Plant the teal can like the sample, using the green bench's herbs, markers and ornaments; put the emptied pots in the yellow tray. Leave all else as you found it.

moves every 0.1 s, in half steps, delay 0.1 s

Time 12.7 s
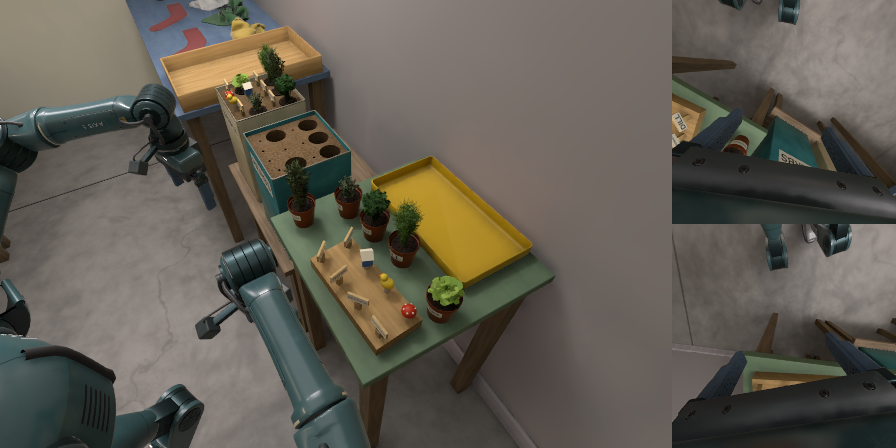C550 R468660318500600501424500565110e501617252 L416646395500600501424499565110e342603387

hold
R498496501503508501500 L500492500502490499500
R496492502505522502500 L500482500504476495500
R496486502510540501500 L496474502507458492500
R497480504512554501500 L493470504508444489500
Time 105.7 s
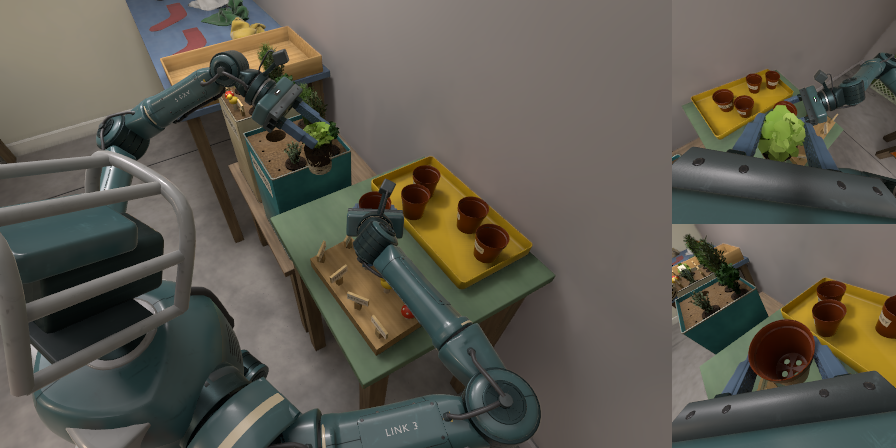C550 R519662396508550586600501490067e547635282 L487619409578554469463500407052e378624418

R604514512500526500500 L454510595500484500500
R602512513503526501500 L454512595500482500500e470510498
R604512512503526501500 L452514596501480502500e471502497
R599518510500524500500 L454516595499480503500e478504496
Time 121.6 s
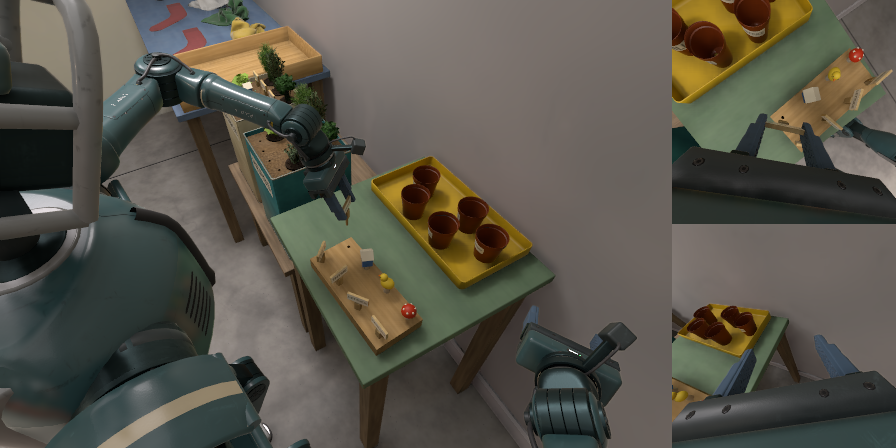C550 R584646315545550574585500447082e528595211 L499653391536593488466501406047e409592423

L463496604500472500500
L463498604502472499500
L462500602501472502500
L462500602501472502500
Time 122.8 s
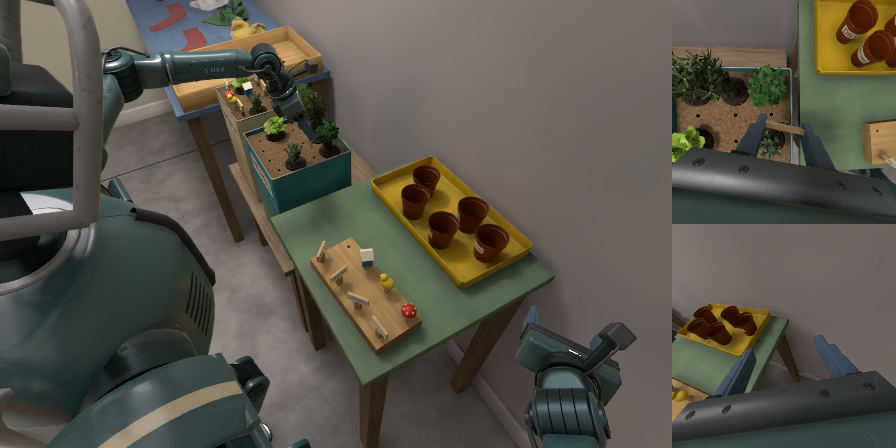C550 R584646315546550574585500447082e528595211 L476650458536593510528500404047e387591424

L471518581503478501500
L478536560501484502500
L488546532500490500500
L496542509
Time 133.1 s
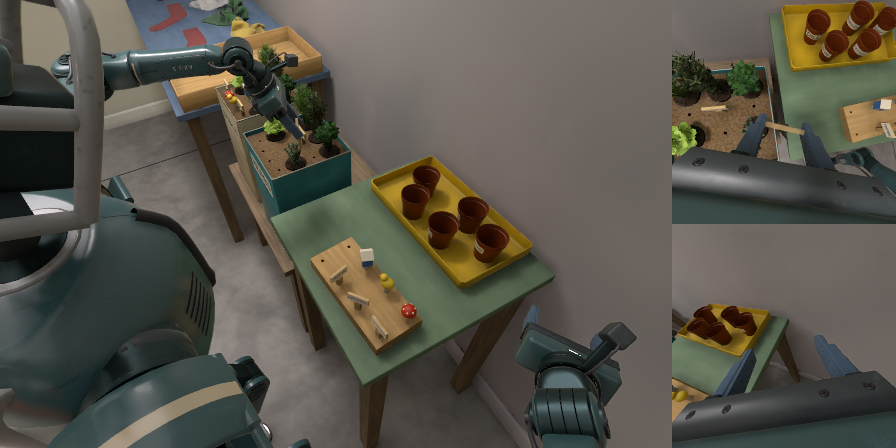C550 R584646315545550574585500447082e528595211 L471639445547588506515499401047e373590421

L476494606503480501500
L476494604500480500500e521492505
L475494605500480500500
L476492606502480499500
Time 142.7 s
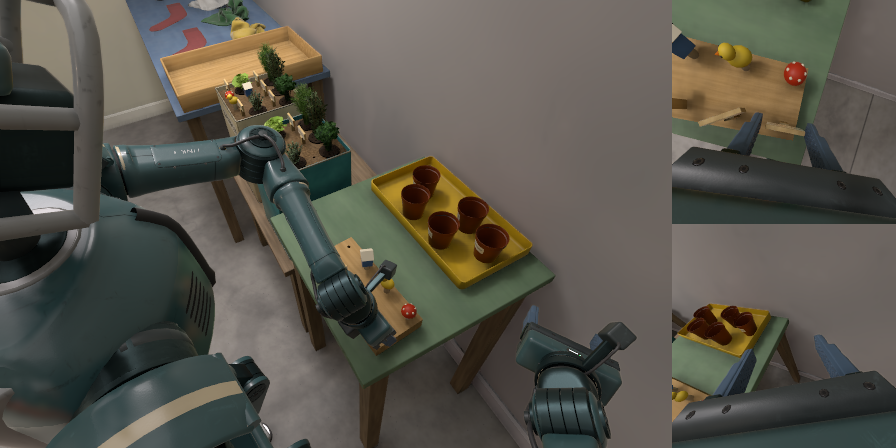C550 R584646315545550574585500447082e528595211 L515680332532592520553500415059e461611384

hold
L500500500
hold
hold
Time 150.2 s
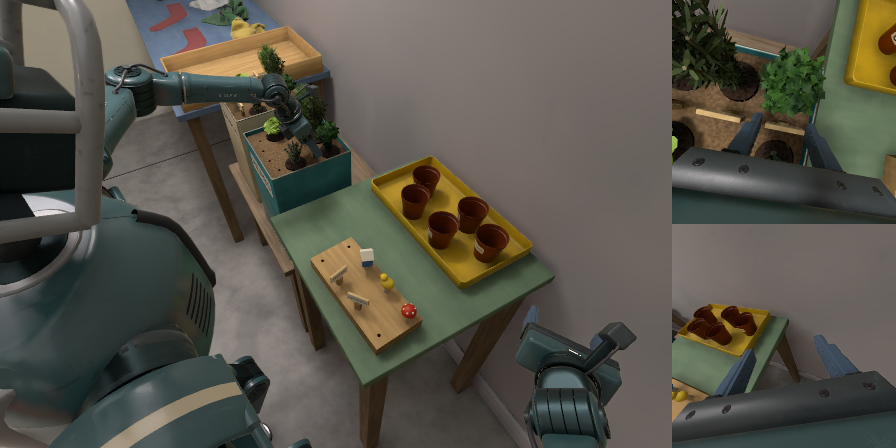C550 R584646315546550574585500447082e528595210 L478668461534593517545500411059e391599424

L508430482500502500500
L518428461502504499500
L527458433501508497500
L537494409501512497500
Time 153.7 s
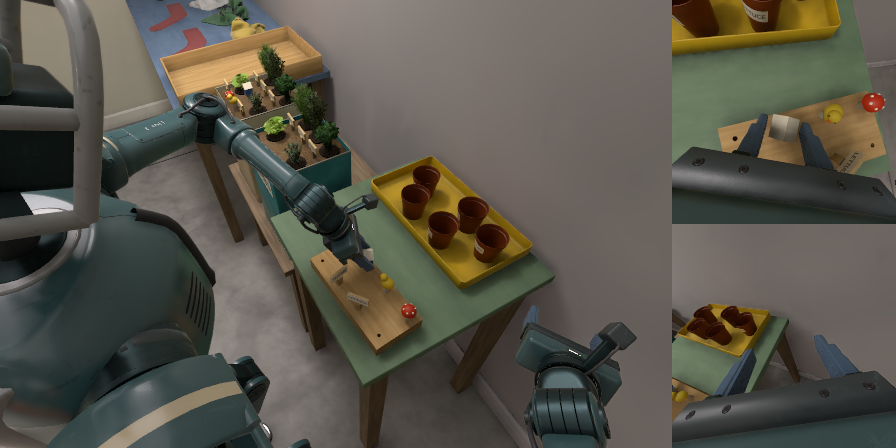C550 R584646315546550574585500447082e528595211 L511678372547588505510500401045e428610415

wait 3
L500500500500500500492
hold
hold
L500476500
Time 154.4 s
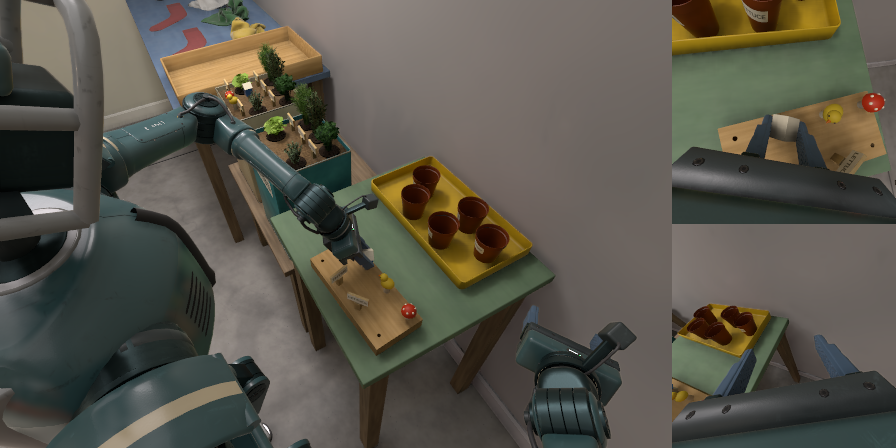C550 R584646315545550574585500447082e528595211 L511678372547588505510500401033e428610415

L500448500e498470508
L500422500e499454510
L499406503e495446512
L494402510e485444515
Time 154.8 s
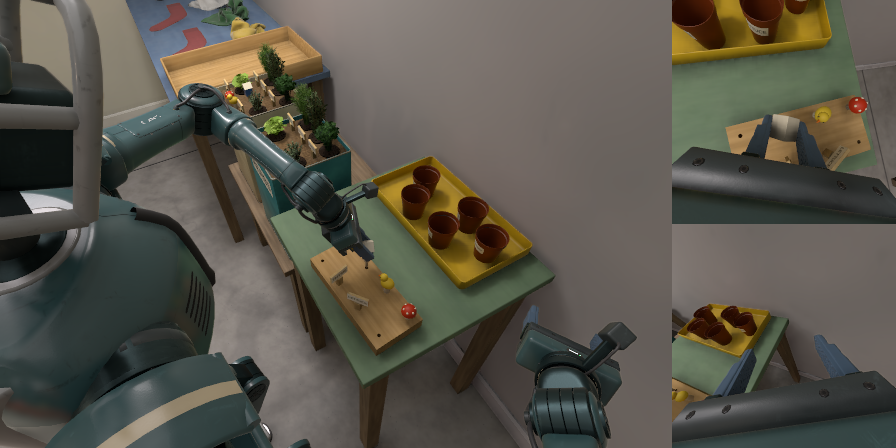C550 R584646315545550574585500447082e528594211 L511667372547588505510500401033e427605416

L487408523500498500500
L471436552500494500500
L454468579500490500500
L448482594499490498500
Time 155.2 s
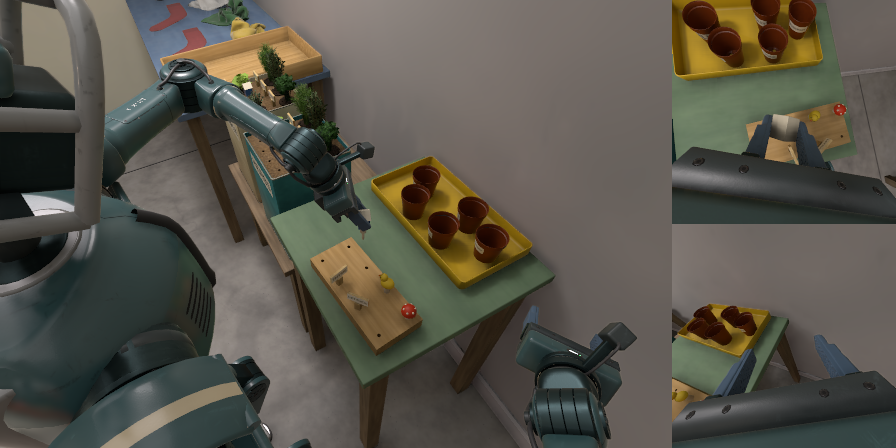C550 R584646315545550574585500447082e528595210 L507649378547588506512500401033e421594420

L448486594500490500500e412488518
L449488591501490502500e419486510
L447486592501490502500
L447486592500490500500
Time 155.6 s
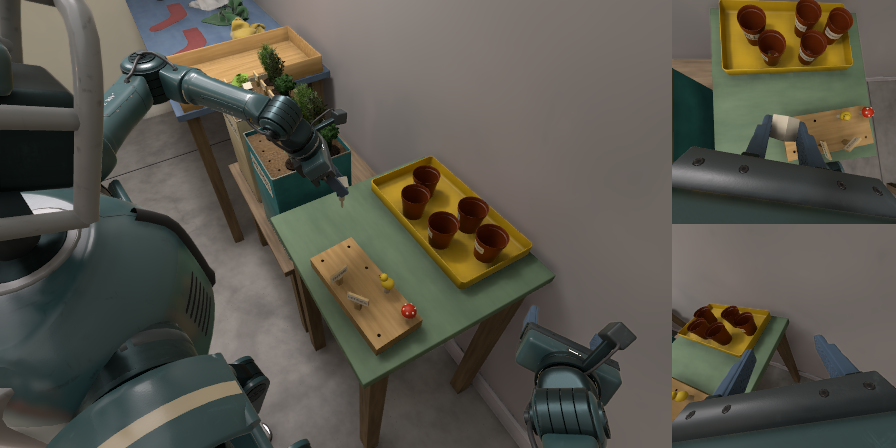C550 R584646315545550574585500447082e528595211 L496645399547588510520500402033e401592424

L446486593500490500500
L446486590500490500500
L447486592500490500500
L448486594501490502500
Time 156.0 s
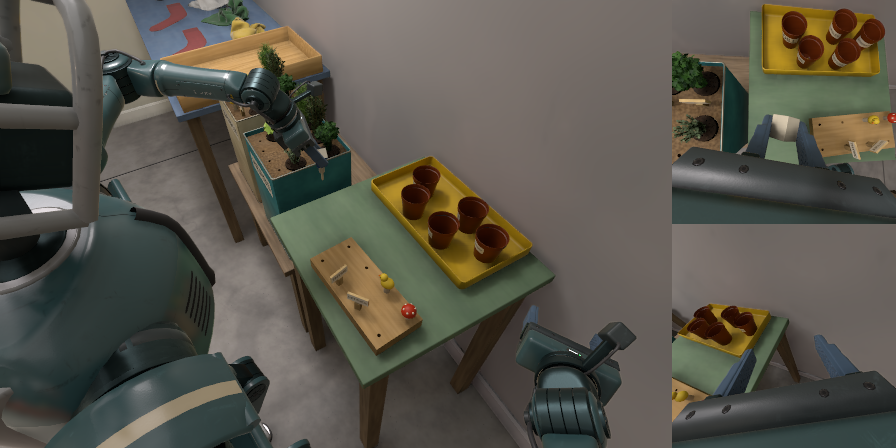C550 R584646315545550574585500447082e528595211 L485642420546588513527500404033e385592424

L447486592501490502500
L447486592500490500500e458494486
L446486590500490500500e465492489
L447484592502490499500
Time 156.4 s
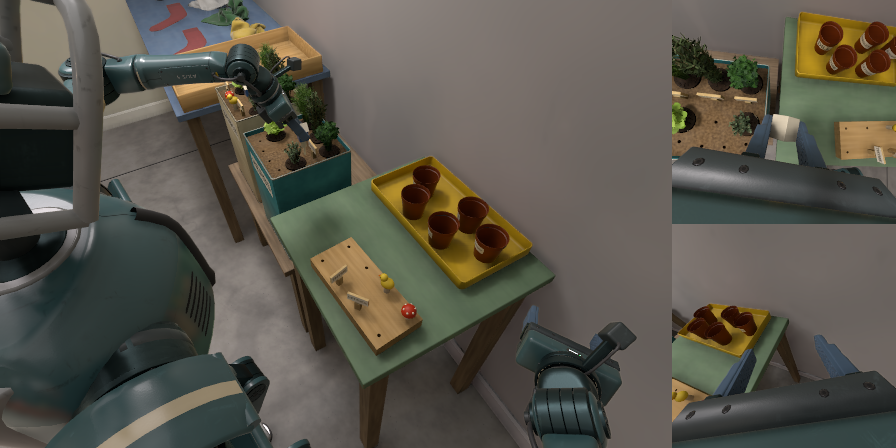C550 R584646315545550574585500447082e528595211 L473638441545588516534499406033e374591422

L448486589503490501500
L446488590501488502500
L449492587500490500500
L461522567500492500500
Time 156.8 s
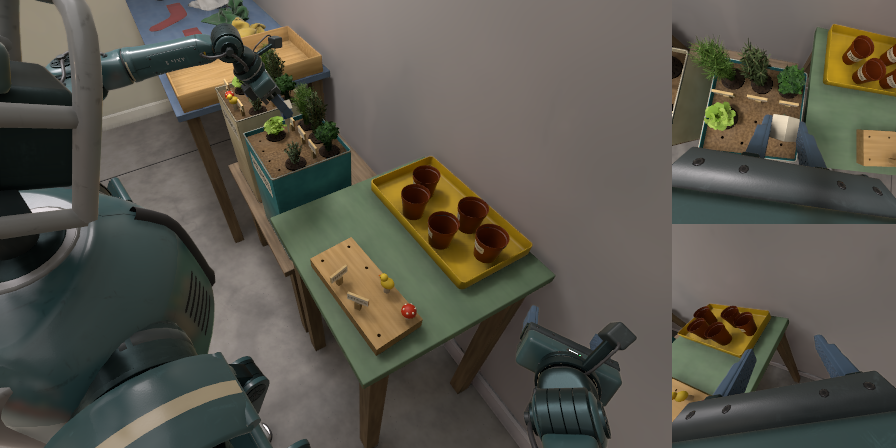C550 R584646315545550574585500447082e528594211 L462635461543588520542500409033e369591420

L476556540
L490576519
L498582505
L500570500
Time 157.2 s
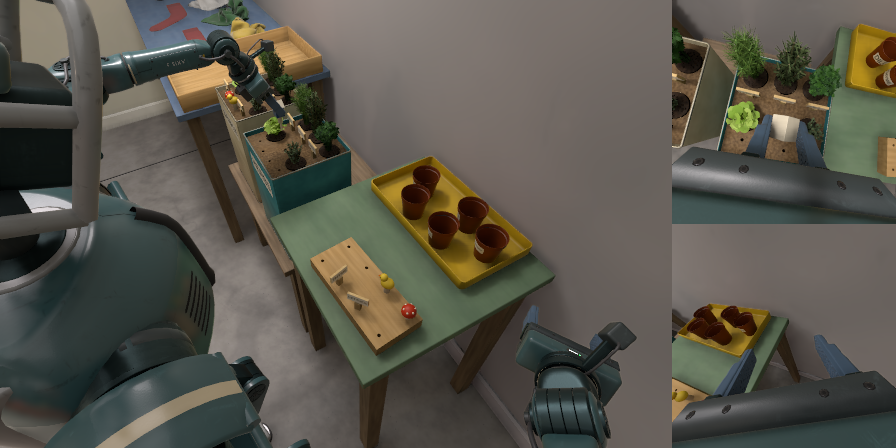C550 R584646315545550574585500447082e528594211 L456645472543588521545500411033e369593420

L499554498
L499530498
hold
hold
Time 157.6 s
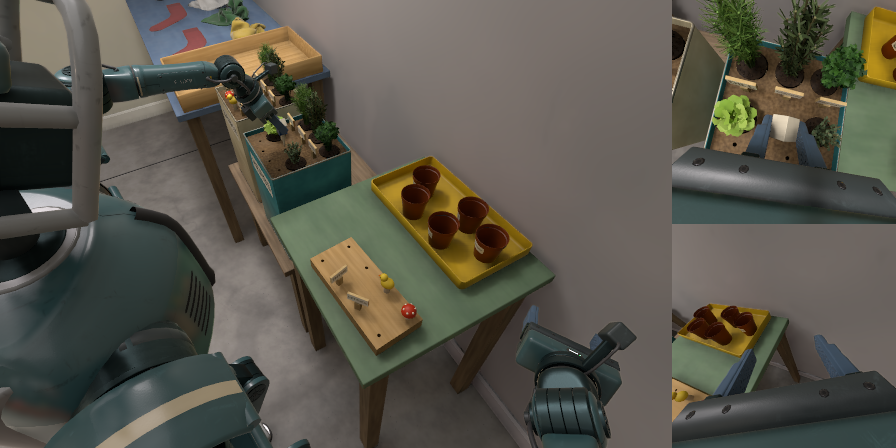C550 R584646315545550574585500447082e528594211 L456658472543588521545500411033e370596420

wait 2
L502500499
L504502498
L504506500501498502500
L503510501
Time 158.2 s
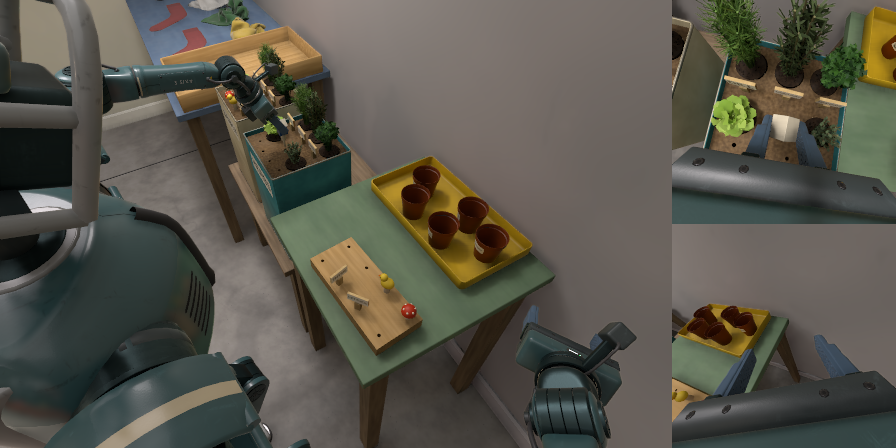C550 R584646315545550574585500447082e528594211 L457658472543588521545500411033e370596420

L502510499
L499510498
L500512500
L498512501
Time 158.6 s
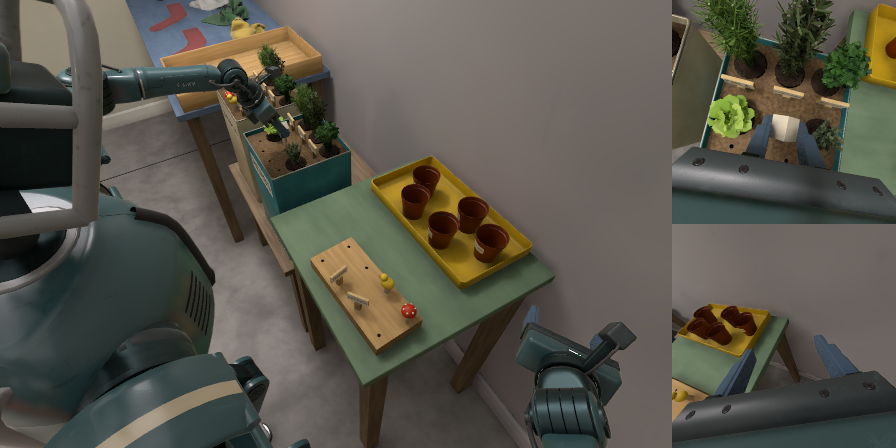C550 R584646315545550574585500447082e528594211 L457660471542588522546500411033e371597421

L500512500e500496500
L500514500e500496500
L502512499
L502512499
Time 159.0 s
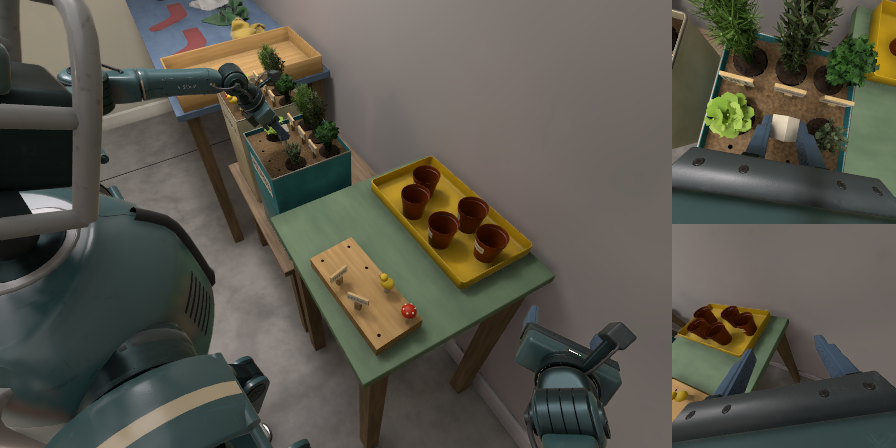C550 R584646315545550574585500447082e528595211 L457662472542588522546501411033e371596421

hold
hold
hold
L500510500
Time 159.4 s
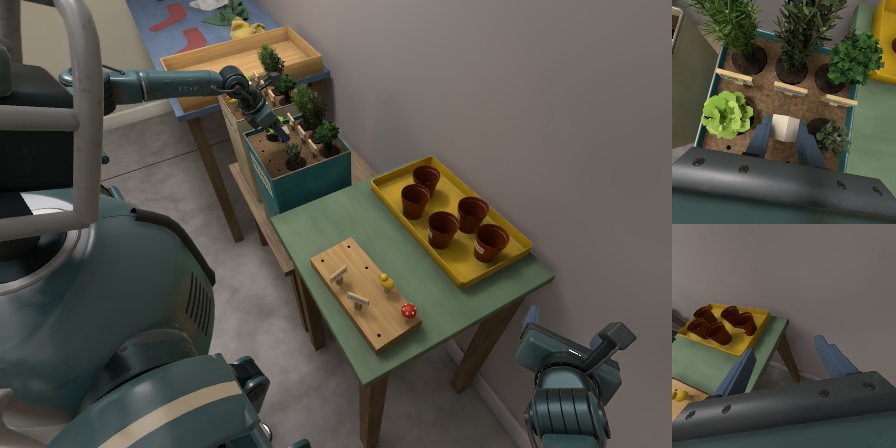C550 R584646315546550574585500447082e528595211 L457663471542588522546501411033e372597421

L500518500
L500524500
L502522499
L502514499
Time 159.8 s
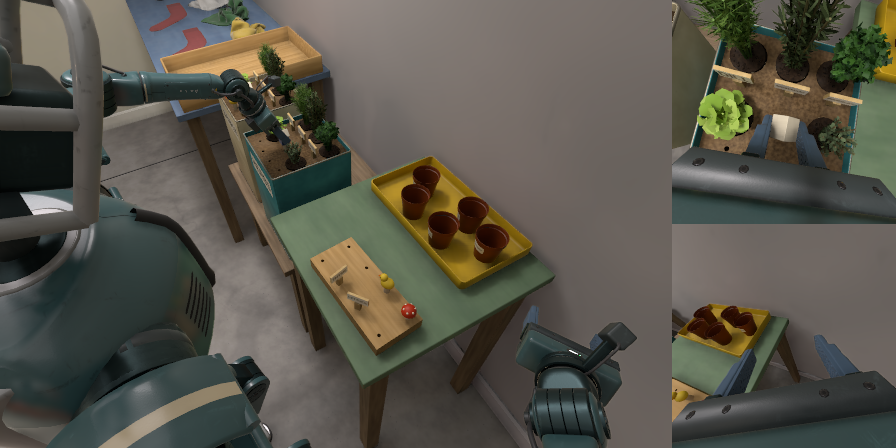C550 R584646315546550574585500447082e528595211 L457666472542588522546501411033e372598421

hold
hold
L502506499500502500512
L502502499
hold
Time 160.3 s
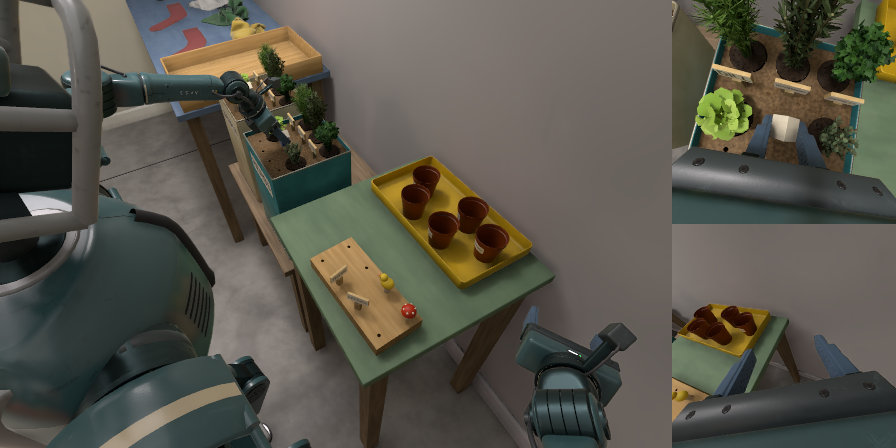C550 R584646315546550574585500447082e528595211 L457666472542588522546501411033e372598421

L501496502
hold
hold
L500500500
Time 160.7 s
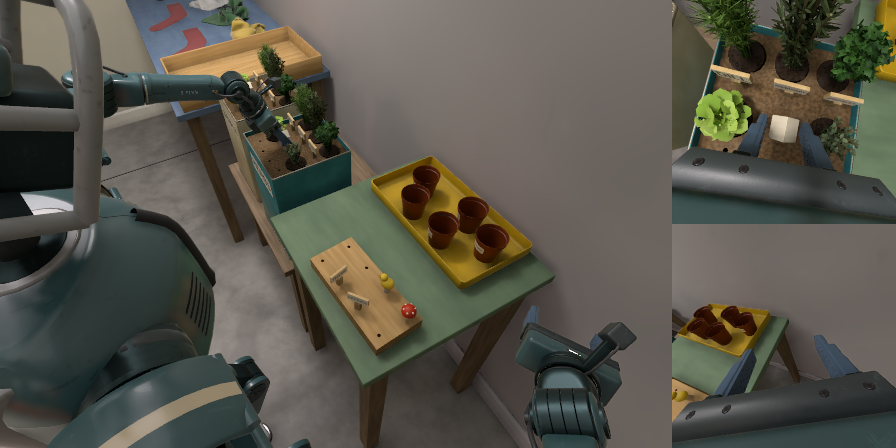C550 R584646315545550574585500447082e528595211 L457667472542588522545501411045e372598421

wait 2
L500476500
L500446500
L501420497498498501500
L504410491
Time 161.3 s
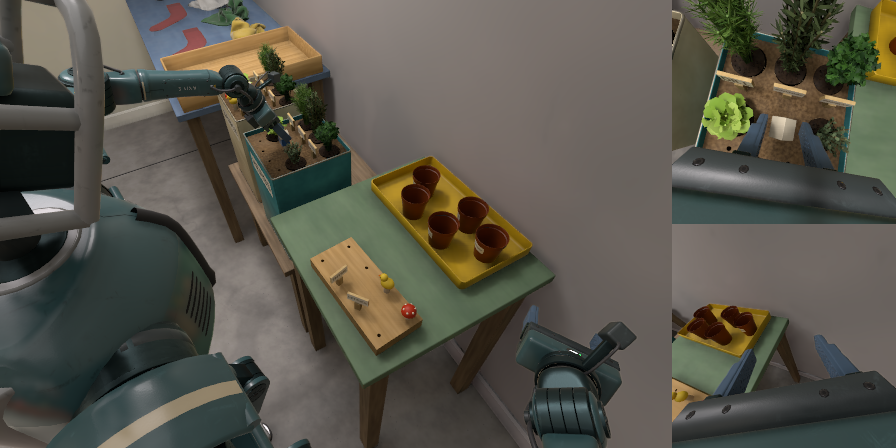C550 R584646315546550574585500447082e528595211 L457661472542588522545501411045e371596421

L518430461498494501500
L530462429496488502500
L537492412496486502500
L540510406496486502500e513494507
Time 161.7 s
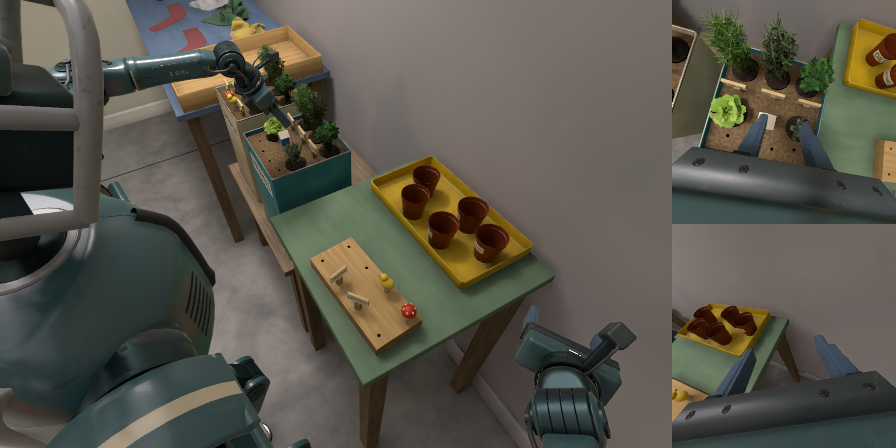C550 R584646315546550574585500447082e528595211 L460646463540589523550500413045e369593420

L540520401496486505500
L540520401496484505500
L541520403495484503500
L539518404495486503500
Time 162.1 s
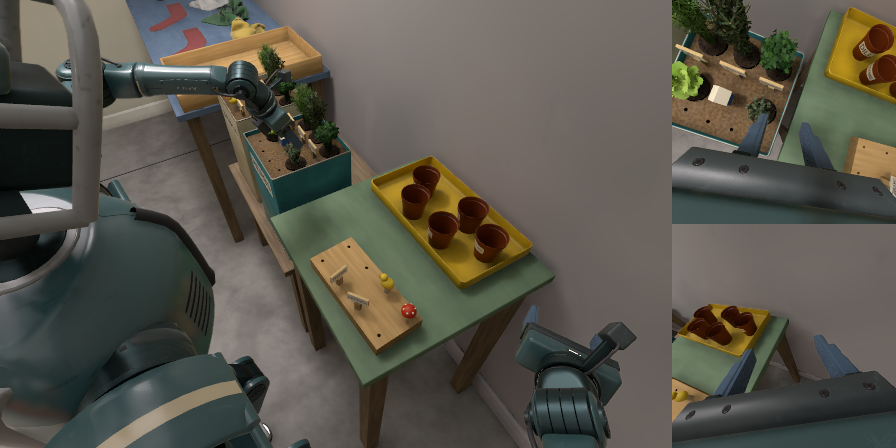C550 R584646315545550574585500447082e528595211 L468649441535590525559500420045e374593422

L540518401495486503500
L541518403496484502500e572502511
L541520403495484503500e583502507
L540518401495484503500e588510503
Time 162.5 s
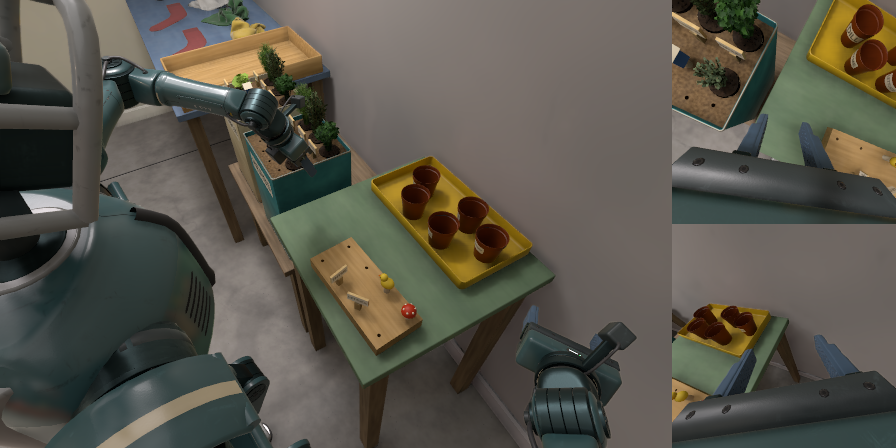C550 R584646315546550574585500447082e528595211 L477653420530592526568499427045e388594424

L538518402495484503500e589514497
L539518404495484503500e596516489
L539520404495486503500e598514483
L539520399497486504500
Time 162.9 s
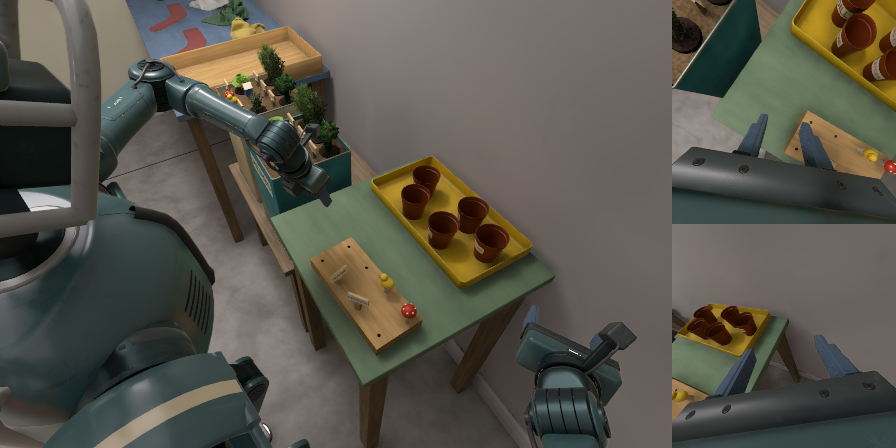C550 R584646315546550574585500447082e528594211 L485657398525593526577498436045e408597423

L540518401497484504500
L540516401495484503500
L538518402495486503500
L538518402495486503500
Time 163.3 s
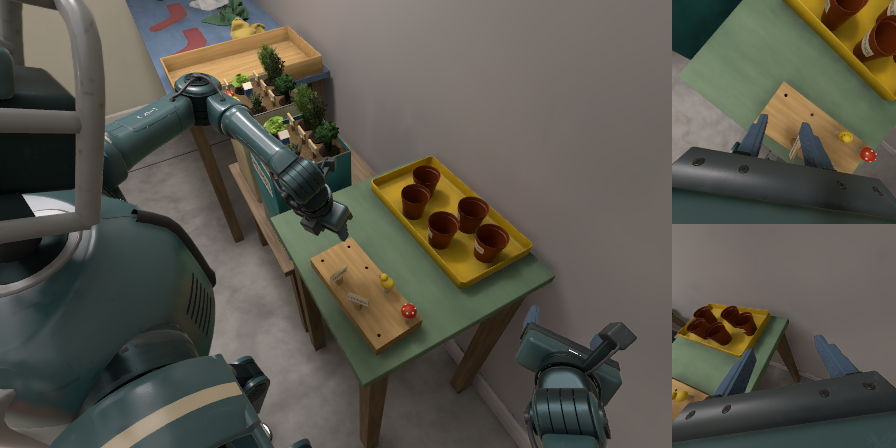C550 R584646315546550574585500447082e528595210 L493661376519595527584499445045e431601415

L539518404495486503500
L536518408496486502500
L528514426496488502500
L521510446498492501500
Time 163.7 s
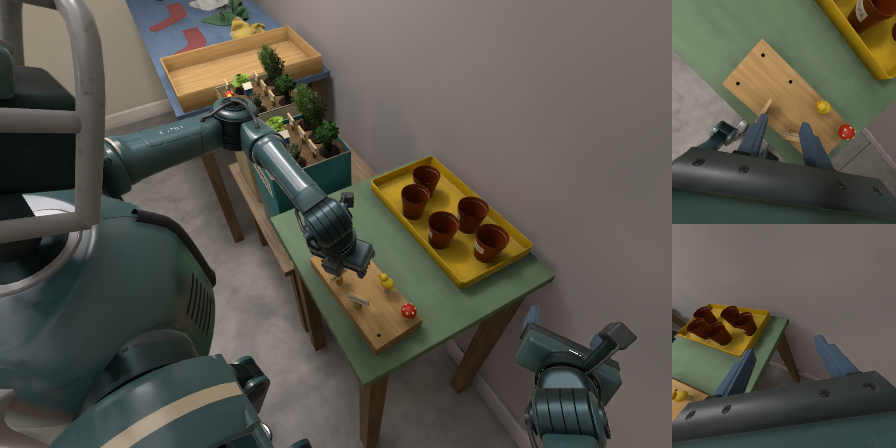C550 R584646315546550574585500447082e528595210 L501665355514596526589499455045e449607401

L511504474498496501500
L503502494
hold
hold
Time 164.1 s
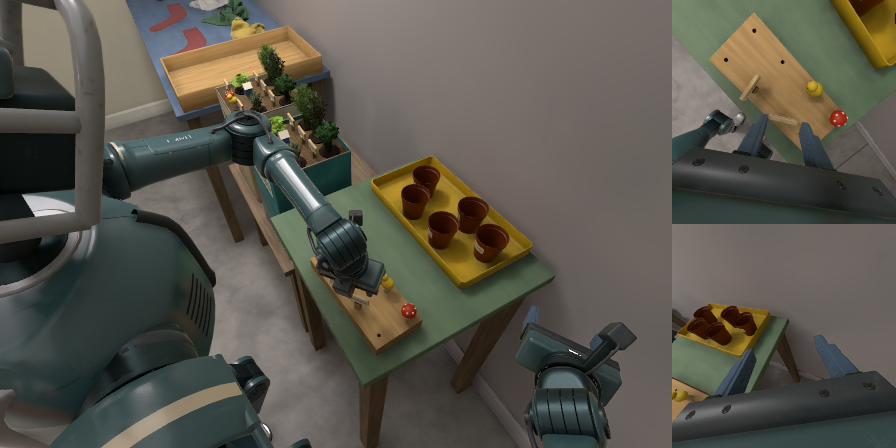C550 R584646315546550574585500447082e528595210 L504667347512596525591500458045e454609395

hold
L500500500500500500515
hold
hold
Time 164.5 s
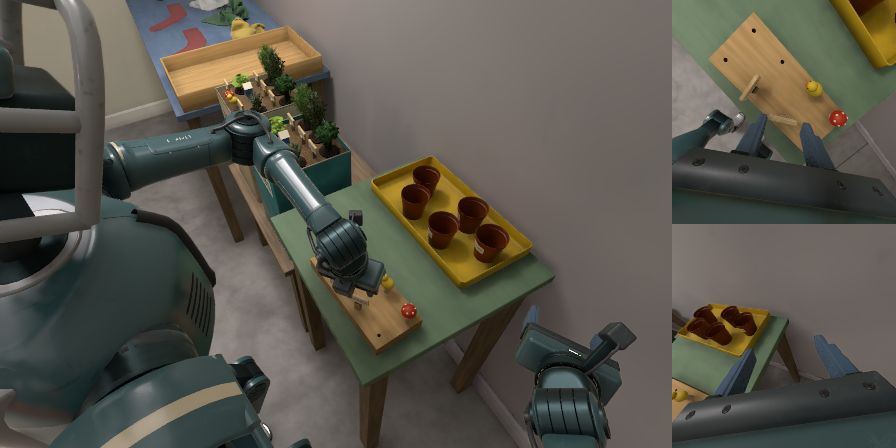C550 R584646315546550574585500447082e528595210 L504667347512596525591500458052e454609395

hold
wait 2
L500502500
L500516500502502499500
L503532501
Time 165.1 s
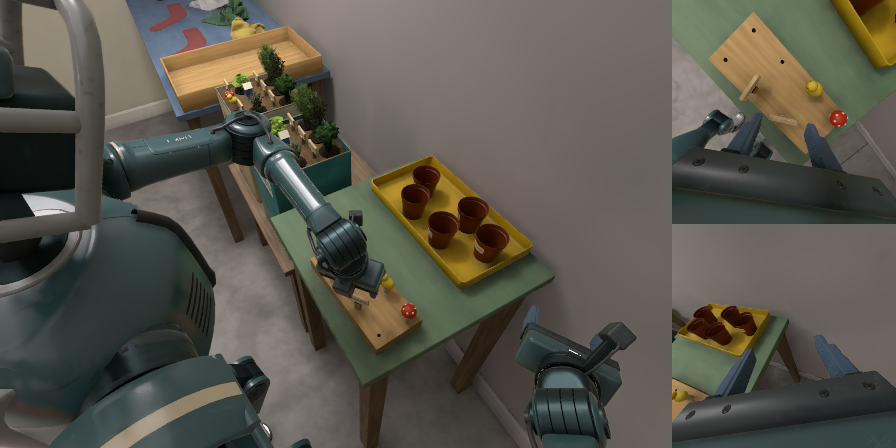C550 R584646315546550574585500447082e528595210 L504667347512596525591500458060e454609395

L503540501
L500540500
L500538500e499512494
L500536500
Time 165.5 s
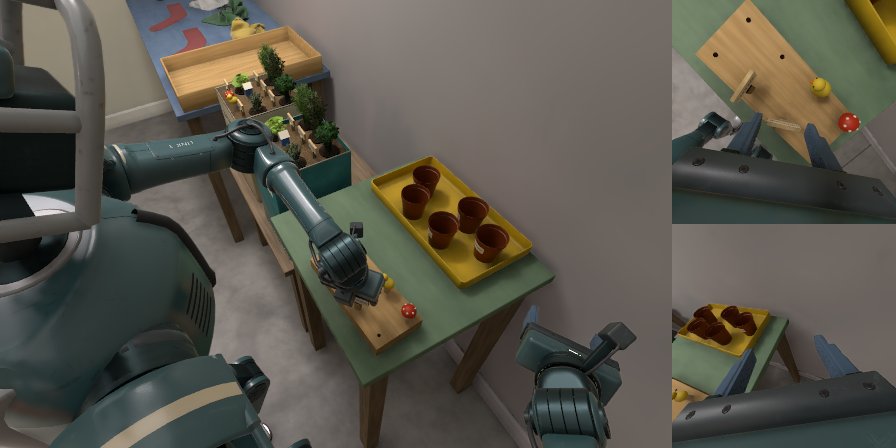C550 R584646315546550574585500447082e528595210 L504676347512596526591500457060e453613394

L500520500
hold
L500500500
L500500500
L500500500500500500482
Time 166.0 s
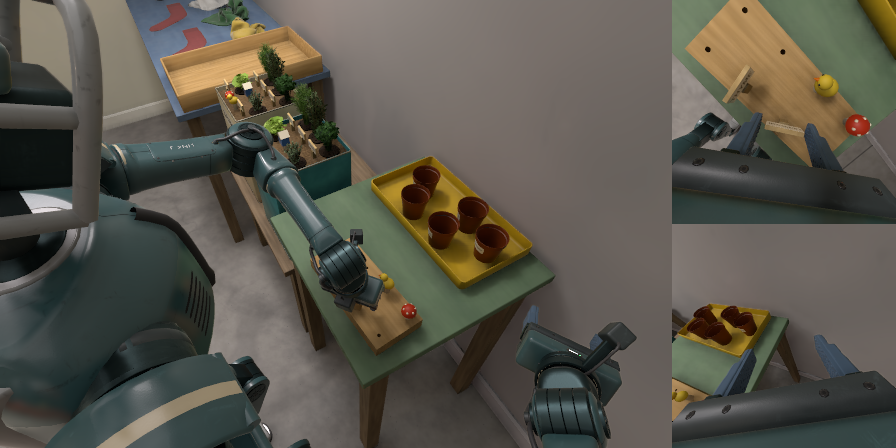C550 R584646315545550574585500447082e528594211 L504680347512596526590500457060e453614393

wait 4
L500500500500500500492
hold
hold
L500476500
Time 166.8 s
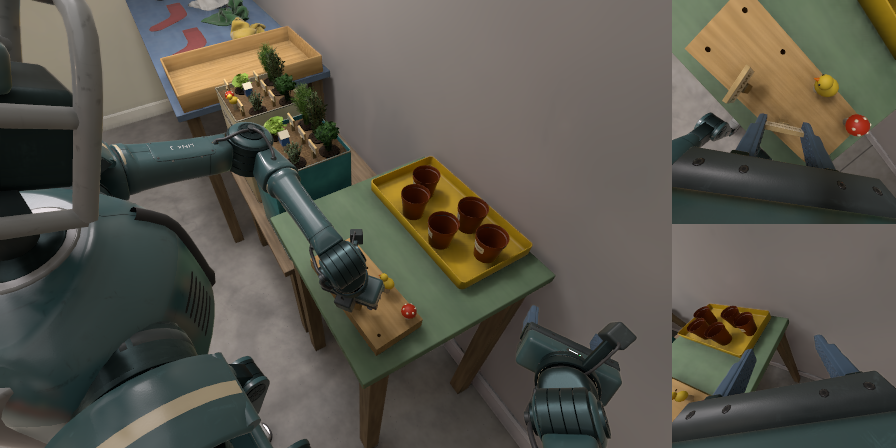C550 R584646315545550574585500447082e528594211 L504680347512596526591500457047e453614393

L500448500
L500424500
L498412505
L485422531500504500500
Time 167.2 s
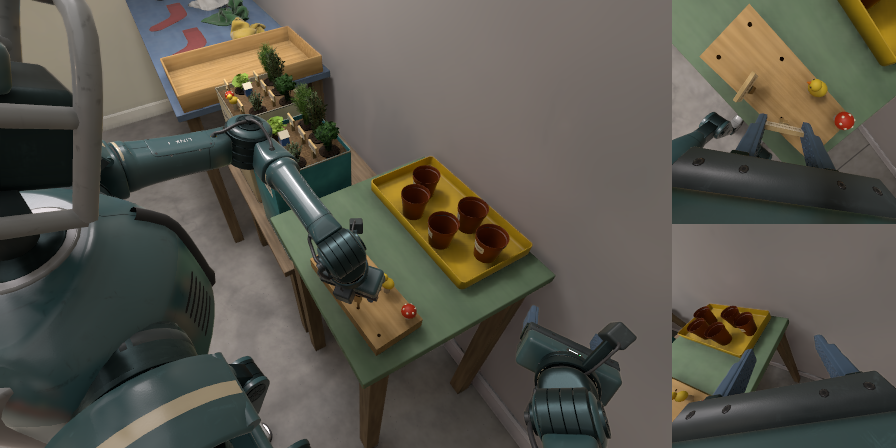C550 R584646315545550574585500447082e528594211 L504670347513596525590499457047e454610394

L471444559500508500500
L459470579500510500500
L454488586501512502500
L453494589501512502500
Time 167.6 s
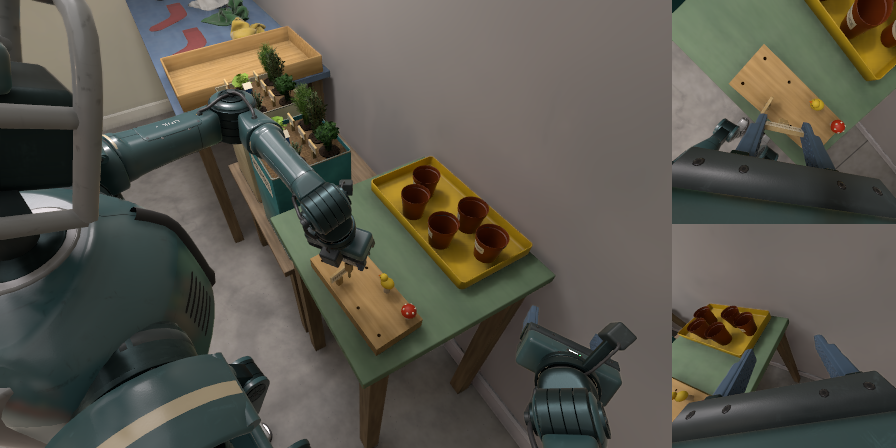C550 R584646315545550574585500447082e528594211 L499657359514596525588499453047e445602405

L454496591500512500500
L452496592500512500500e401482551
L452494592500512500500
L452494592501512502500
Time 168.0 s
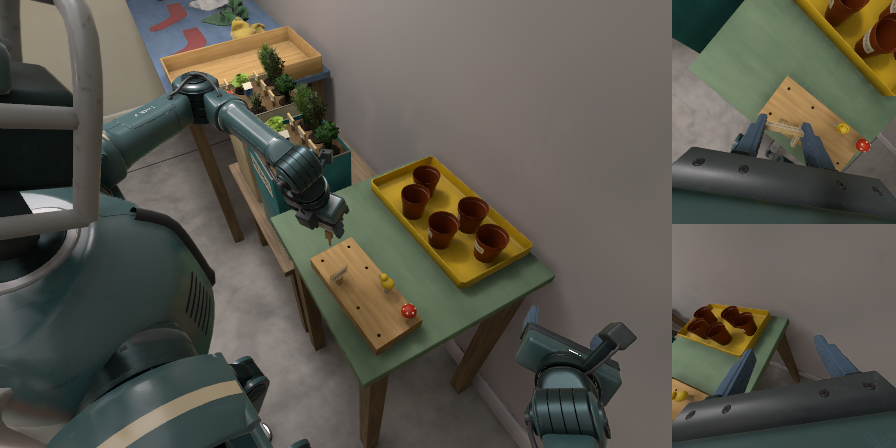C550 R584646315545550574585500447082e528595211 L488656379516596523583499444047e425599418

L453496589503512501500
L451496590502512499500
L450494593500512500500
L452494592501512502500
